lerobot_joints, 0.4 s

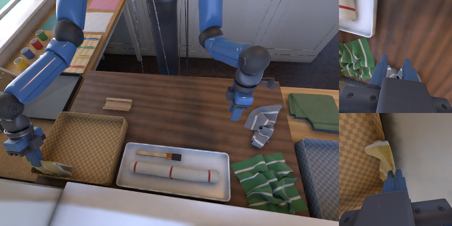R joints 10 45 51 6 -65 -101, 788 -320 970, 51 1 -86, 86 -1 51, 4. L joints 20 17 105 4 -111 -108, 529 366 981, 20 1 -98, -98 -1 -20, 33. Torso joints 736. Base. Camera 855 200 1540, -47 -12 -87, -13 99 -6
{"right_j1.pos": 10.1, "right_j2.pos": 44.9, "right_j3.pos": 50.5, "right_j4.pos": 6.3, "right_j5.pos": -65.0, "right_j6.pos": -101.0, "right_grip.pos": 4, "left_j1.pos": 20.2, "left_j2.pos": 16.8, "left_j3.pos": 105.1, "left_j4.pos": 3.9, "left_j5.pos": -110.5, "left_j6.pos": -107.9, "left_grip.pos": 35, "t1.pos": 735.9, "forward.pos": 0.0, "left.pos": 0.0, "turn_left.pos": 0.0}

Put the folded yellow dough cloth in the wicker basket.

{"right_j1.pos": 10.1, "right_j2.pos": 44.5, "right_j3.pos": 48.8, "right_j4.pos": 6.3, "right_j5.pos": -61.7, "right_j6.pos": -101.3, "right_grip.pos": 4, "left_j1.pos": 20.2, "left_j2.pos": 16.8, "left_j3.pos": 105.0, "left_j4.pos": 3.9, "left_j5.pos": -110.5, "left_j6.pos": -107.9, "left_grip.pos": 35, "t1.pos": 735.9, "forward.pos": 0.0, "left.pos": 0.1, "turn_left.pos": 0.0}
